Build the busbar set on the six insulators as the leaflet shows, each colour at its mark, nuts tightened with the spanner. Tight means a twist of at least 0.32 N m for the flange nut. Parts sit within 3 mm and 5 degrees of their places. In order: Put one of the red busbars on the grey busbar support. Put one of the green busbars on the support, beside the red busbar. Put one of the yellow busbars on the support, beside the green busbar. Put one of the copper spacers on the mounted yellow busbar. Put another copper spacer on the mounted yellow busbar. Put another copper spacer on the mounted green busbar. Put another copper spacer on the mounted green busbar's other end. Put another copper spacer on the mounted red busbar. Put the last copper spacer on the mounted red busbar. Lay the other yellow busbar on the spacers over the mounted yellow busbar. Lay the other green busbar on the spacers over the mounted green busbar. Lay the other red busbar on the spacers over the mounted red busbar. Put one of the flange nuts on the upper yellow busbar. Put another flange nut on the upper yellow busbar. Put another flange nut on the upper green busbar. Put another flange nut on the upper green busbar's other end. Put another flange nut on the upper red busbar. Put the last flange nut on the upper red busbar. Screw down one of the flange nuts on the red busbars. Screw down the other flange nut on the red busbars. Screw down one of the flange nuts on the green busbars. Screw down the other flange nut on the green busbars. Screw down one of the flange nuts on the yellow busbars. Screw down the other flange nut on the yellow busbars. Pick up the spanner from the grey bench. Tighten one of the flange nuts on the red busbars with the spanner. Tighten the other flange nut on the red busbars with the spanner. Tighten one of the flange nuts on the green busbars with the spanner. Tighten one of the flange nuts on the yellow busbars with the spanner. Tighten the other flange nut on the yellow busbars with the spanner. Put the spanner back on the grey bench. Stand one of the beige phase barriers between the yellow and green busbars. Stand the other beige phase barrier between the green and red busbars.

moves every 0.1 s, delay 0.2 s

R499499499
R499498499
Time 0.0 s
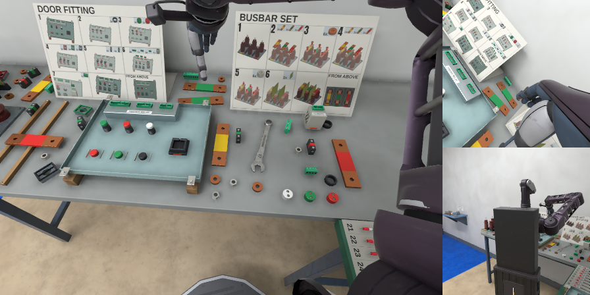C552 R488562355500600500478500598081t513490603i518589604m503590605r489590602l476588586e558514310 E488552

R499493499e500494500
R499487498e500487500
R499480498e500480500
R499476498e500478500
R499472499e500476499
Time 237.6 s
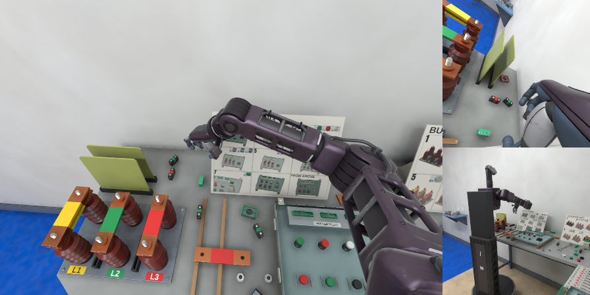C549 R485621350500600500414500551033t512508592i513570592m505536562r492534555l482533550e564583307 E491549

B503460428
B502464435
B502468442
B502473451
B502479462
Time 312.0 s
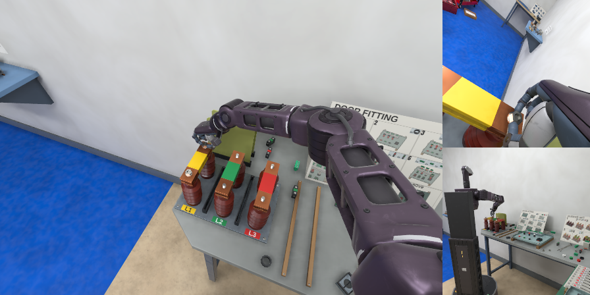C549 R486636371501600500421501561008t513525590i515553592m506537554r492534548l482534544e550566316 E491549

R501500498500533500500
R500500498501538500500t503506498r500501499l500501500
R500500498501546500500
R500500498501549500500
R499500498501545500500e472507500
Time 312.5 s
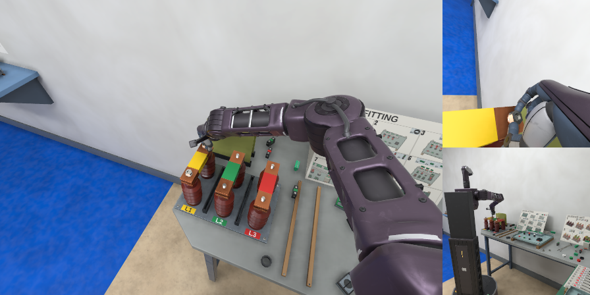C549 R486636371500600499472500596007t514525590i516553592m505537553r491535547l482535543e546564317 E491549

R499499498501533499500
R499499498500517499500
hold
R499499499500501500500
hold
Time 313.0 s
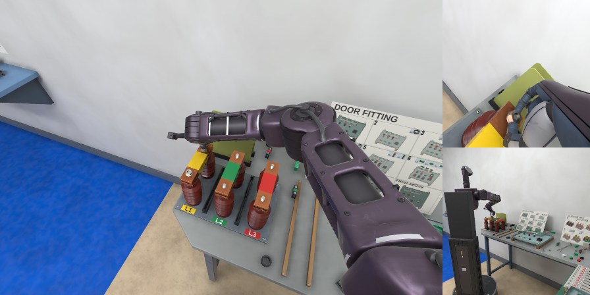C549 R486636371500600500519500598008t514525591i516552592m505537553r491535547l482535543e538566317 E491549

Rt501505498i500494498r500501500
Rt501502499i500498499
Rt500499500i500501500r500499500
Rt500497501i501503500r500499500
Rt500495501i500505500
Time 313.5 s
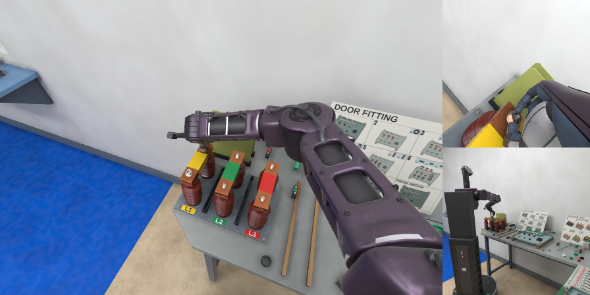C549 R486636371500600500519500598008t514524591i515553592m505537553r492535547l482535543e538566317 E491549

Rt500494500i499507500m500499504r500500502l500500502
Rt500497499m500499506r500499505l500498504
Ri499502499m500499506r500499504l500499502
Rm500500505l501499504
R499492499r500500502l501499503
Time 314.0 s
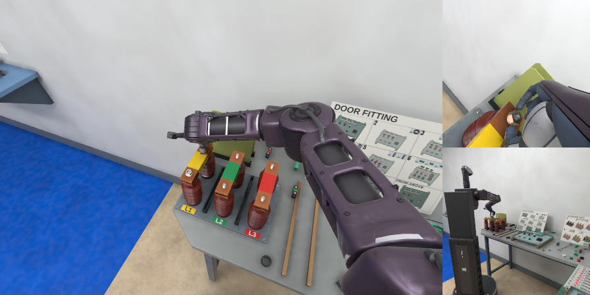C549 R486636371500600500519500598017t514519591i514560592m506536559r492534551l481534546e537566317 E491549

R499483499m500500502
R500474499r500500502
R500470498r500500502l500500501
R500471498
R499475499
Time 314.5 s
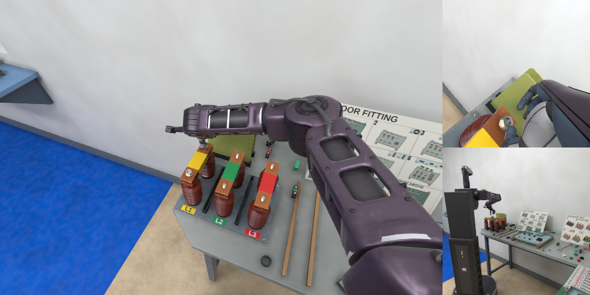C549 R486628371500600500519500598016t514519590i514560591m505536562r492534554l482533549e540562318 E491549

R499485499r500500501
hold
hold
hold
B500499498
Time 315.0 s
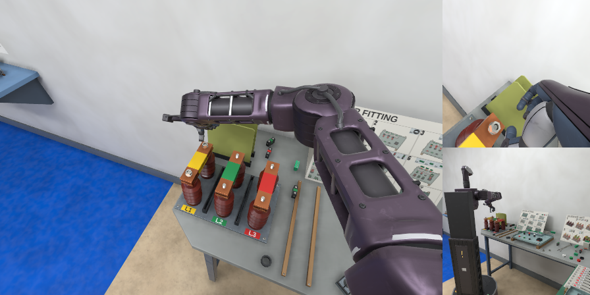C549 R486621371500600500519500598016t514519590i514560591m505536562r492533555l482533550e541558318 E491549

B499497493
B498494484
B497491474
B496487464
B495484455
B494481447
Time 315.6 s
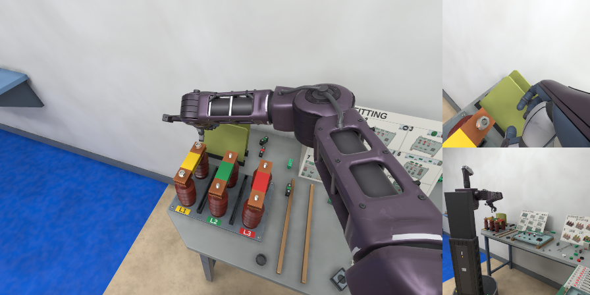C549 R486621371500600500519500598016t514519590i514560591m505536562r492534555l482533550e544558317 E491549

B493478441
B492476434
B491474428
B490472423
B489471420
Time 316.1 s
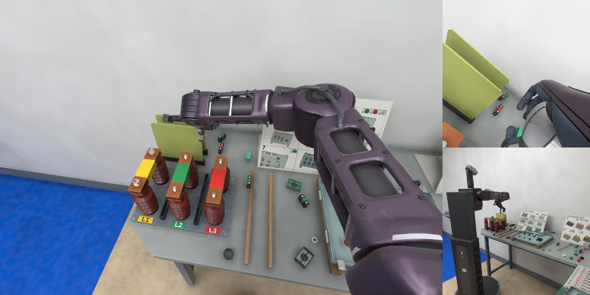C549 R486621370500600500519500598016t514519590i514560591m505536562r492534555l482533550e546558316 E491549

B489470417
B489470416
B489469415
B488470416
B489471419
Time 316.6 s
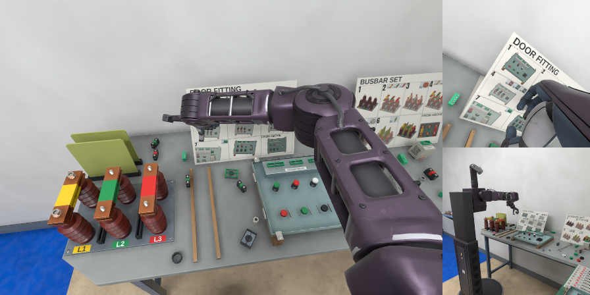C549 R486621370500600500519500598016t514519590i514560591m505536562r492534555l482533550e546558316 E491549

B490472421
B491472424
B491474430
B492477436
B492479442
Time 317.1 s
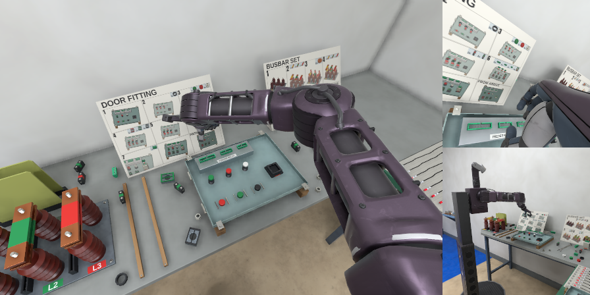C549 R486621371500600500519500598016t514519590i514560591m505536562r492534555l482533550e545558317 E491549

B494482449
B495485458
B496488467
B497491476
B499495486
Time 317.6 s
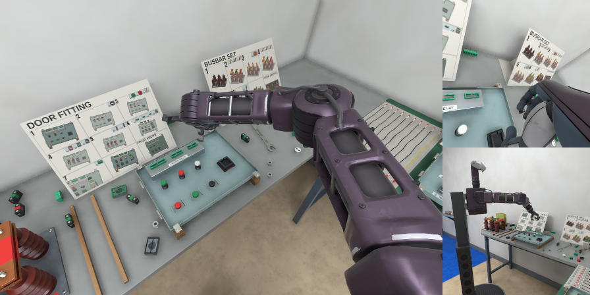C549 R486621371500600500519500598016t514519590i514560591m505536562r492534555l482533550e542558318 E491549

hold
hold
hold
hold
hold
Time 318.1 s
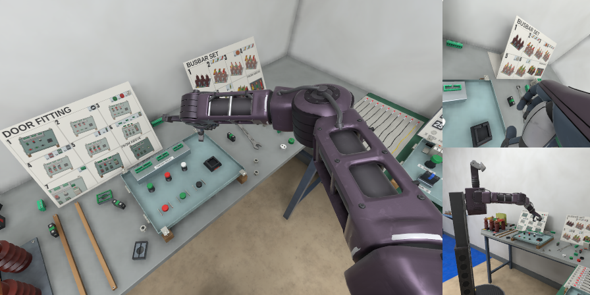C549 R486621371500600500519500598016t514519590i514560591m505536562r492534555l482533550e541558318 E491549

hold
hold
hold
hold
Re502511499
Re503520498
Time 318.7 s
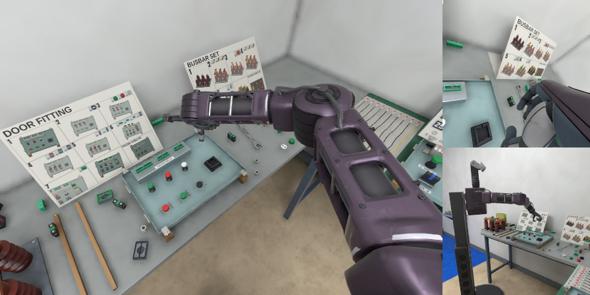C549 R486621371500600500519500598016t514519590i514560591m505536562r492534555l482533550e541558318 E491549

Re504523497
Re502520497
hold
hold
hold
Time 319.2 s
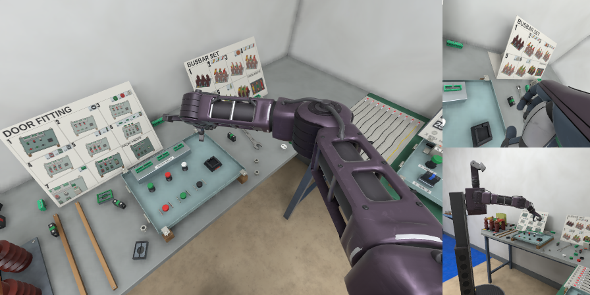C549 R486621371500600500519500598016t514519590i514560591m505536562r492534555l482533550e542567317 E491549

R512508499500496500500t500499500i500501500e514498499
R525517499500491500500e529499497
R538526499500488500500e539504494
R542529499500486500500e542513489
R545532500500485500500
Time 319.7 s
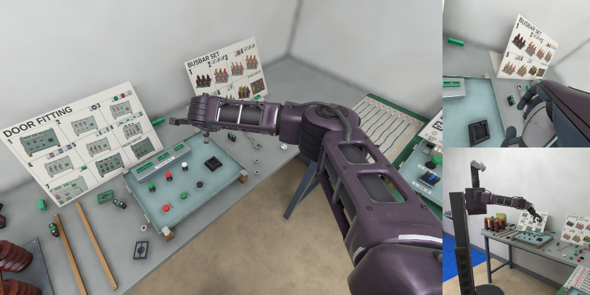C549 R495627371500600500509500600018t514518590i514560591m505536562r492534555l482533550e551567316 E491549

R545532500500484500500
R545532499500484500500
R545531499500485500500
R544531499500485500500
R543532500500485500500e520504488
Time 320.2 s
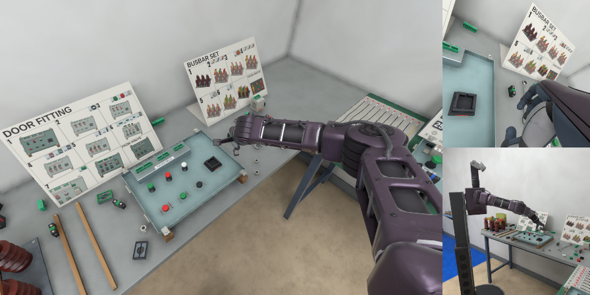C549 R515641371500600500485500599018t514518590i514560591m505536562r492534555l482533550e570574308 E491549

R535532500500488500500e510505493
R524530500500492500500e501508496
R512530499500495500500e494513498
R506531499e489516499
R502529499e486517500
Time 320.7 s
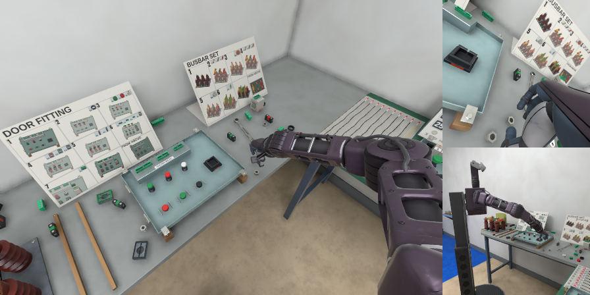C549 R533659371500600500465501594018t514518590i514560591m505536562r492534555l482533550e574578305 E491549

R500526499e485515500
R500515499501500500500
hold
hold
R499499499
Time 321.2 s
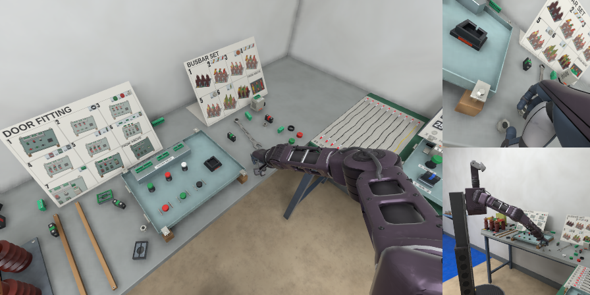C549 R534669371500600500464500593018t514518590i514560591m505536562r492534555l482533550e569583305 E491549

hold
R499504499
R501511499500501500500
R501515499
R501514499500501500500
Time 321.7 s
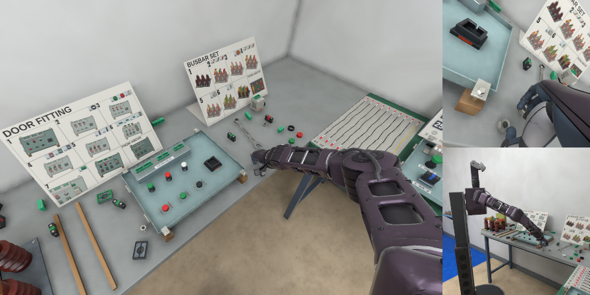C549 R534670372500600500464500593018t514518590i514560591m505536562r492534555l482533550e567585305 E491549

R500513499500501500500
R500512499
R499508499
R500503499
hold
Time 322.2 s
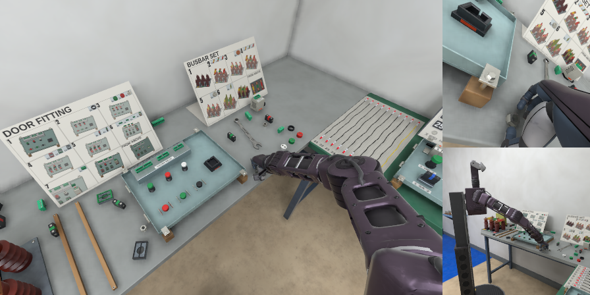C549 R534678371500600500466500594018t514518590i514560591m505536562r492534555l482533550e562589305 E491549

hold
Rt500505500i500496500
hold
Ri500496501
Ri501496501
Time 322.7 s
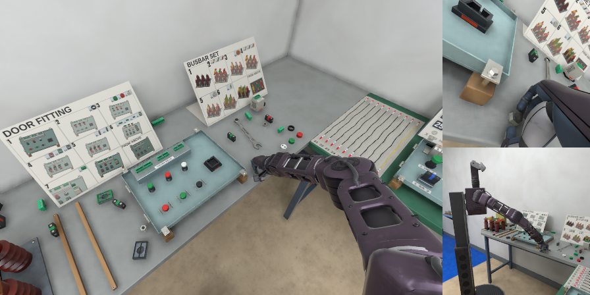C549 R535678372500600500466500594012t514522590i514557591m505536562r492534555l482533550e562589305 E491549

Rt501502500i501495500
Ri501495500
Rt500503500i500495500
Rt500499500i500499500
R499500499t500502499i500497498r500500499
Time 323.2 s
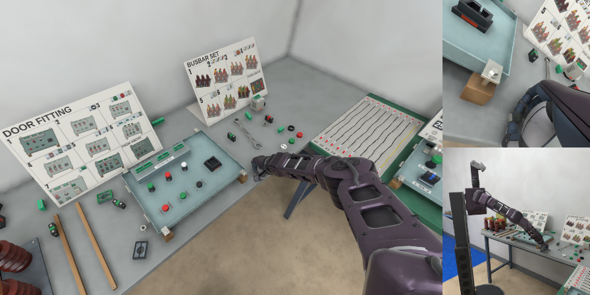C549 R535678372500600500466500594008t515524591i515552592m506536562r492534555l482533550e562589305 E491549

Rt500505498i501495497m500500498r500500498l500500498
Rt500507497i501494496m500500497r500500497l501500498
Rt500506497i501494497l501500498
R499499499t500507497i501492497m500500497r500500498l501500498
R499495499r500500498l500500498
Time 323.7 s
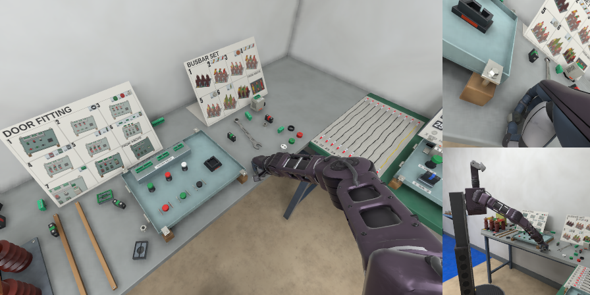C549 R535678372500600500466500594007t515524591i515552592m506536559r492533553l483533548e562589305 E491549

R499491499m500500497r500500498l500500498
R500489499
R500487499i502492495m500500497r500500498l500500498
R499481499
R498472499
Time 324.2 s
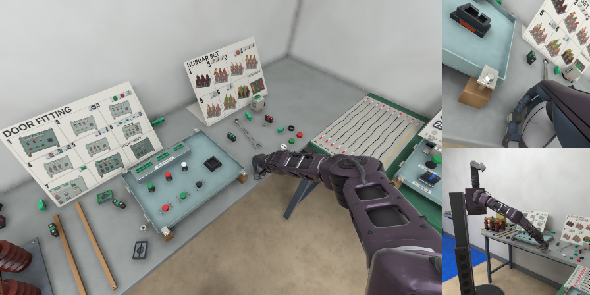C549 R535674372500600500466500594007t515524591i515552592m506536555r492533550l482533545e565587305 E491549

R497461499500499500500i501492496m500501499r500501499l500501499
R494453499500497500500e521469503
R484452499500494500500
R473457498499490500500
R462462499499486500500m500501499r500501499l500501499
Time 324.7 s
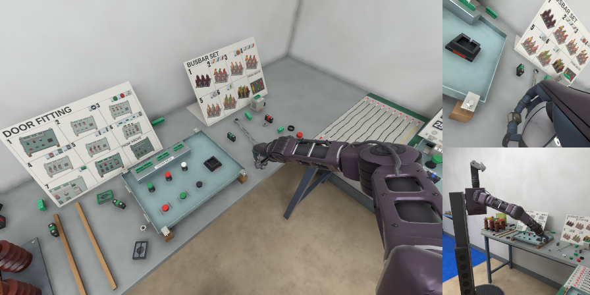C549 R532656372500600500462500593008t515524591i515552592m506537553r492534548l482534544e574575305 E491549

R455465499500483500500
R453468499500481500500
R454468499500481500500
R453467500500481500500r499501499
R453468500500482500500e474486512
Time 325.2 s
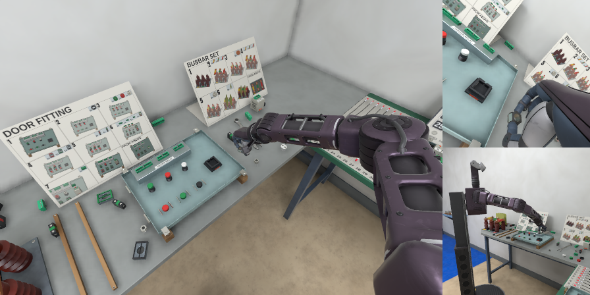C549 R509637372500600500435500576008t515524591i515552592m506538552r492535547l482535543e568566311 E491549

R453468500500482501500
R455469499500483501500
R462474499500485500500
R471479499500488500500
R483488499
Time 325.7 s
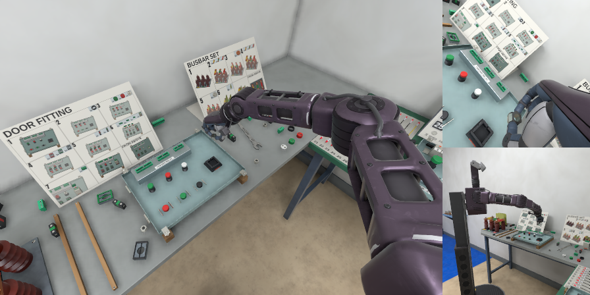C549 R490624372500600500418500557008t515524591i515552592m506538552r491536547l482535543e556561316 E491549

hold
R500499499500500500500
hold
hold
hold
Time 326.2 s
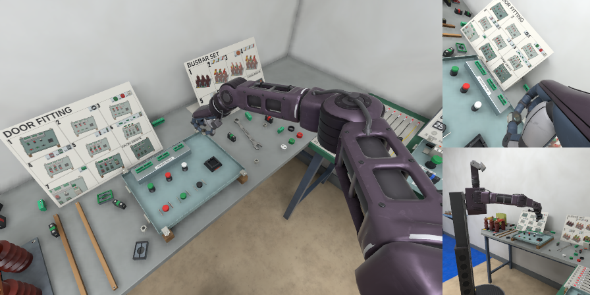C549 R486621372500600499414500552008t515524591i515552592m506538552r491536547l482535543e552561317 E491549

B500502503
B498508511
B496516523
B494526536
B492534547
B489541557
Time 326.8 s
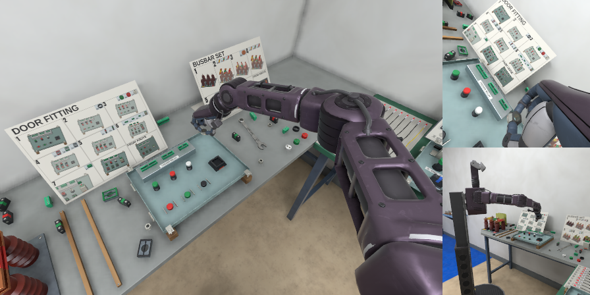C549 R485621372499600499415500552008t515524591i515552592m506538552r491536547l482535543e547561317 E491549

B487546565
B486550571
B485554577
B485555579
B484556581
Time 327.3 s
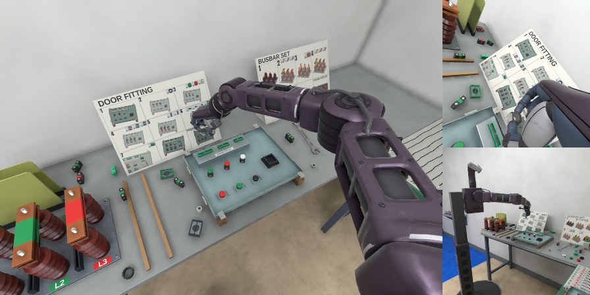C549 R486621372500600499414500552008t515524591i515552592m506538552r491536547l482535543e552561316 E491549

B484554578
B485553576
B487549570
B488544563
B490538554
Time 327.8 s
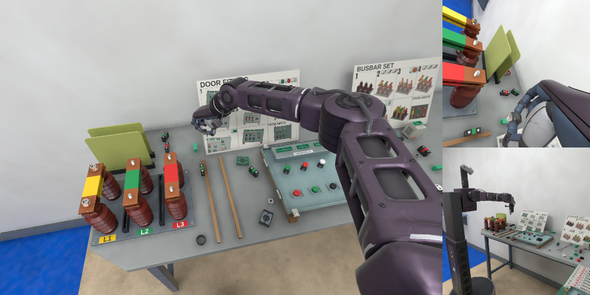C549 R486621372500600500415500552008t515524591i515552592m506538552r491536547l482535543e549561317 E491549

B492531544
B495523532
B497514520
hold
hold
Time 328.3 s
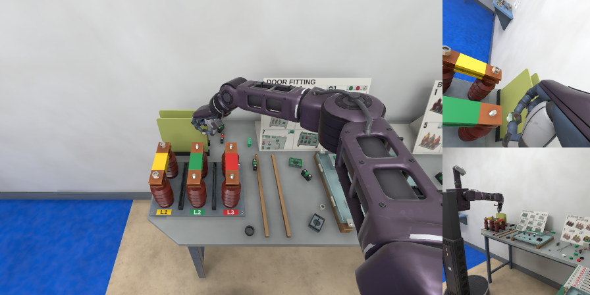C549 R486621372500600500415500552008t515524591i515552592m506538552r491536547l482535543e553561317 E491549

hold
hold
hold
R497501498
R496510499
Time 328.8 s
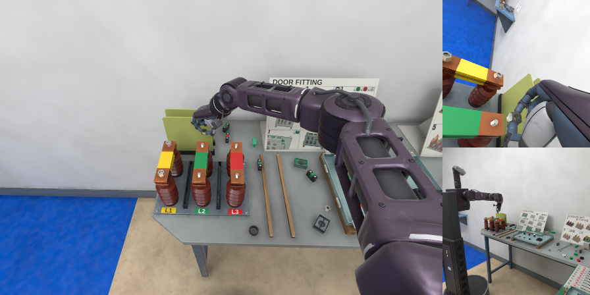C549 R486621372500600499415500552008t515524591i515552592m506538552r491536547l482535543e552561316 E491549

R495520500
R493525500501500501500
R493524500
R496521500
R497516499
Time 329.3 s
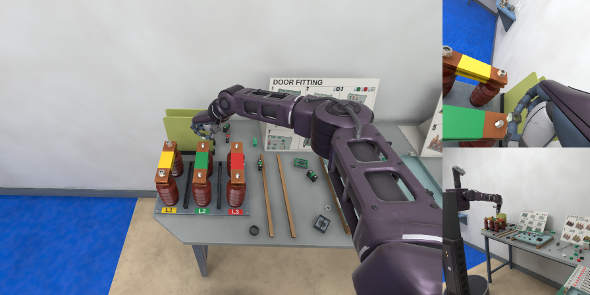C549 R484629373499600500415499552008t515524591i515552592m506538552r491536547l482535543e549567316 E491549

R499508499
hold
hold
Rt499507497i502491495
hold
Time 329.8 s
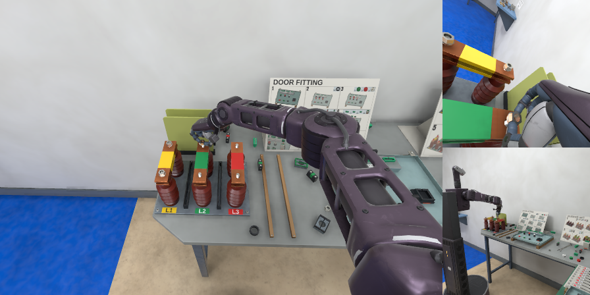C549 R483635373499600500415499552008t515524591i515552592m506538552r491536547l482535543e547570316 E491549

hold
R500500499
hold
hold
R500499499
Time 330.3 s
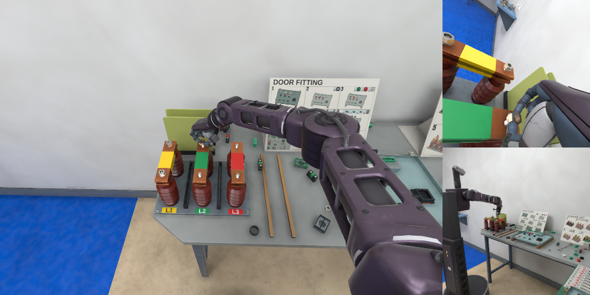C549 R484635373499600500415499552008t514524591i515552592m506538552r491536547l482535543e547570316 E491549

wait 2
R499501499
R500503499
R499505498
R499505498
R499504499
hold
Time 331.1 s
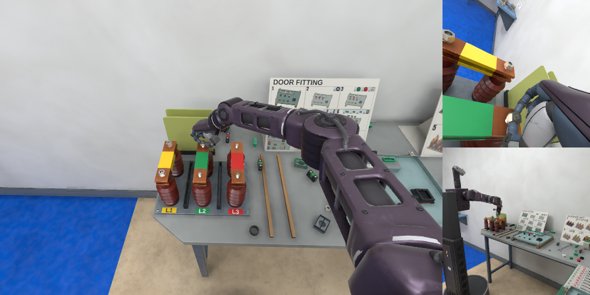C549 R484636373499600500415499552008t514524591i515552592m506538552r491536547l482535543e547571315 E491549

hold
R500501499500513499500
R501502499500526499500
R502502498500534500500e505489502
R502502498500536500500
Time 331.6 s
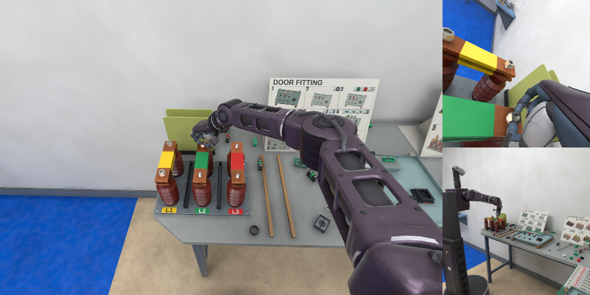C549 R484637373500600501424499565008t514524591i515552592m506538552r491536547l482535543e548568316 E491549

R502502499500538500500
R502501498500545500500
R502501498500551500500
R502501498501548500500
R502501498501541499500
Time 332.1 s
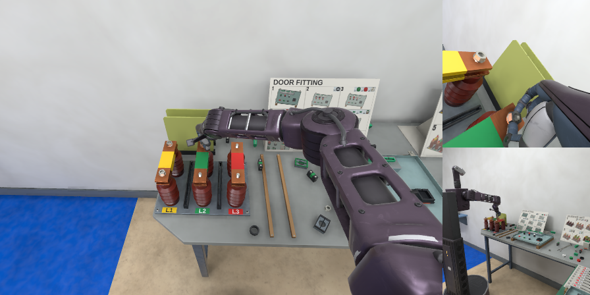C549 R485637373499600500476499597008t514524591i515552592m506538552r491536547l482535543e544570316 E491549

R502501498500525499500
hold
R501501499500502500500
hold
hold
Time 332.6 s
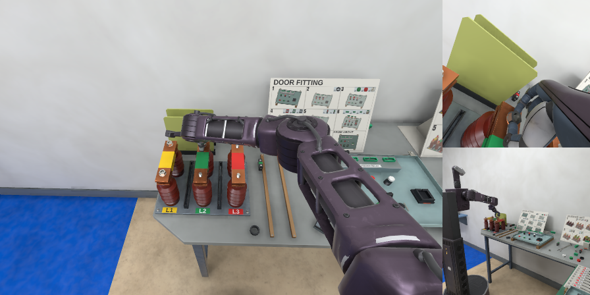C549 R485637372500600501523499597008t514524591i516552592m506538552r491536547l482535543e537573316 E491549

Rt500504499i500495498
Rt500501500i500499500
Rt500498500i500502500
Rt499495501i500504500
R501500499t499493501i499509500m500499502r500500501l500500501
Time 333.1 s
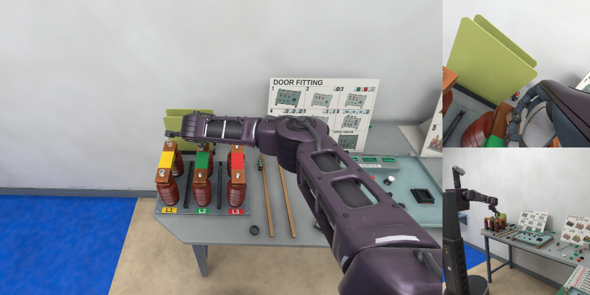C549 R485637373500600501523499597008t514524591i515552592m506538552r491536547l482535543e536573316 E491549

Rt500496500i499507500m500499506r500499503l500499503
Rt500499499m500498506l501498505
Rm500499506r500499505l500499503
R499495499m500500504
R499487499i500499500r500500503l500500501e501490503
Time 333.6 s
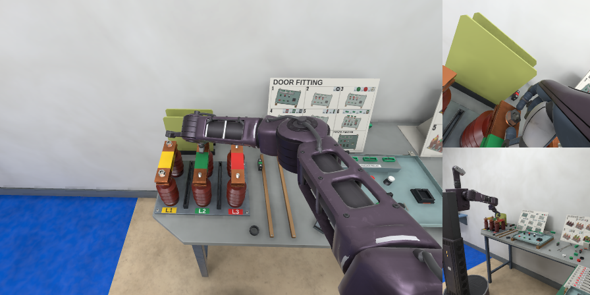C549 R485637372500600501523499597018t513518591i514560592m506536558r491535550l482533546e536573316 E491549

R499478499m500501502e504484504
R499471499r500500502l501500501e505476505
R499469499499500500500l501500501e501472506
R499471499l500500501e499471505
R499479499l500500501e499478503
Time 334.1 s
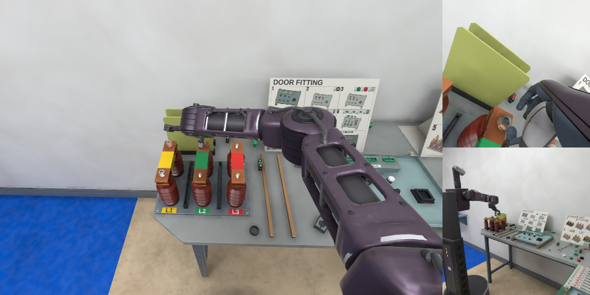C549 R485626372500600501523499597017t513518591i514559592m506537562r491534555l482533548e538564318 E491549

R499489498l500500501
hold
hold
hold
R499499499
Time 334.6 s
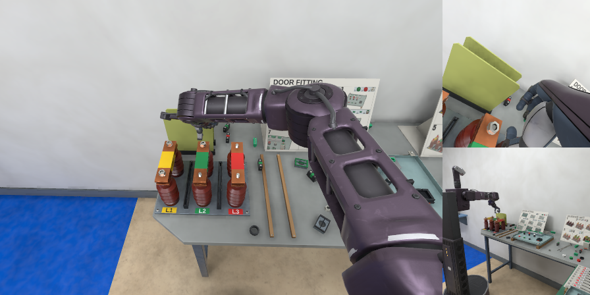C549 R485621372500600500523500597017t513518591i514559592m506537562r491534555l482533549e538558318 E491549

B501496496
B502489489
B504479480
B505471472
B507463464
B508455457
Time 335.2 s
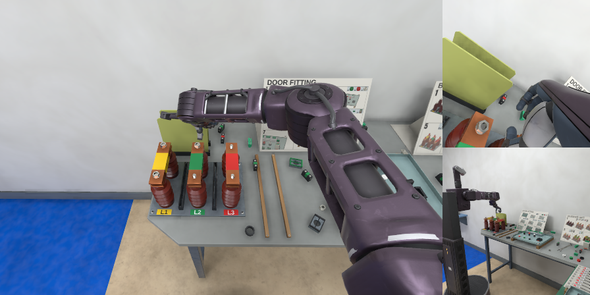C549 R486621373500600500523500597017t513518591i514559592m506537562r491534555l482533549e542558319 E491549

B509449451
B509443445
B509439440
B510436438
B510434436
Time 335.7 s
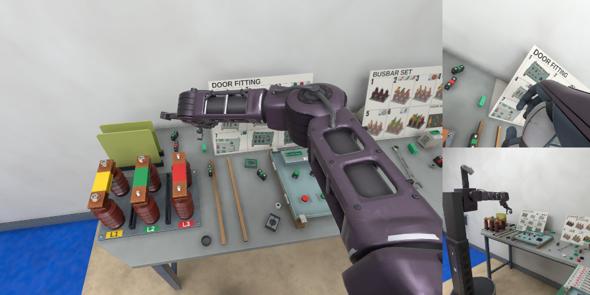C549 R485621372500600500523500597017t513518591i514559592m506537562r491534555l482533549e544558318 E491549

B510433435
B510434436
B510437438
B509440441
B509443444
